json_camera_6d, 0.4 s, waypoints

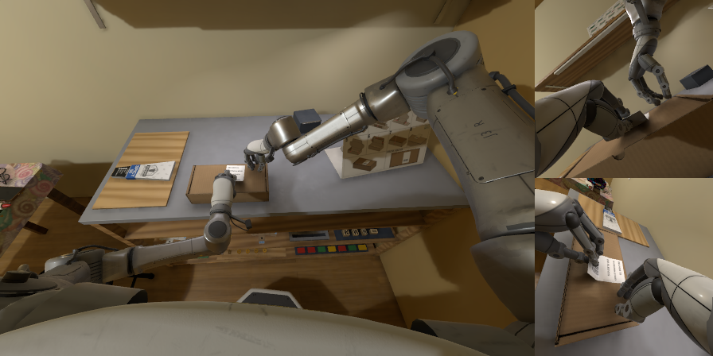R -44 -41 747, 2 63 77, -86 -39 34, 16, tips 16 36 134, 24 65 135, 7 72 138, -11 65 131. L -133 9 709, -1 -23 97, 5 97 23, 0, tips 18 -45 133, 26 -55 135, 6 -57 134, -12 -50 131. Base. Head 5 53. Camera 1492, 0 -60 -80
{"right": {"position": [-0.044, -0.041, 0.747], "rotation": [-0.516, 0.671, -0.533, -0.857, -0.388, 0.340], "gripper": 0.016, "thumb": [0.016, 0.036, 0.134], "index": [0.024, 0.065, 0.135], "middle": [0.007, 0.072, 0.138], "ring": [-0.011, 0.065, 0.131]}, "left": {"position": [-0.133, 0.009, 0.709], "rotation": [0.999, -0.047, 0.003, 0.045, 0.973, 0.227], "gripper": 0.000, "thumb": [0.018, -0.045, 0.133], "index": [0.026, -0.055, 0.135], "middle": [0.006, -0.057, 0.134], "ring": [-0.012, -0.050, 0.131]}, "base": [0.000, 0.000, 0.000], "head": [0.089, 0.921]}

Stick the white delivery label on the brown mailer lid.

{"right": {"position": [-0.099, -0.048, 0.742], "rotation": [-0.623, 0.611, -0.488, -0.781, -0.453, 0.430], "gripper": 0.013, "thumb": [0.016, 0.036, 0.134], "index": [0.024, 0.065, 0.136], "middle": [0.006, 0.065, 0.135], "ring": [-0.011, 0.065, 0.131]}, "left": {"position": [-0.133, 0.010, 0.710], "rotation": [0.999, -0.049, 0.003, 0.047, 0.973, 0.226], "gripper": 0.001, "thumb": [0.013, -0.074, 0.118], "index": [0.019, -0.034, 0.124], "middle": [0.006, -0.048, 0.130], "ring": [-0.011, -0.046, 0.128]}, "base": [0.000, 0.000, 0.000], "head": [0.091, 0.920]}
